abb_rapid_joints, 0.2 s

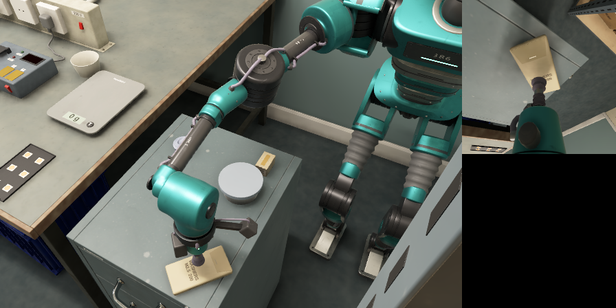R joints 118 25 -105 25 -77 77 -136, 639 -270 40, 4 -1 -100, 71 71 2, 40. Torso joints 318. Camera 893 -50 700, -58 -33 -74, -48 88 -1
MoveAbsJ [117.6,25.3,-104.9,25.2,-76.8,76.8,-135.9], vmax, fine, tool0;
g_MoveTo 40.0;
Set_torso [318.4];

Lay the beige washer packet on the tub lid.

MoveAbsJ [116.9,25.1,-104.8,24.7,-76.9,76.2,-136.0], vmax, fine, tool0;
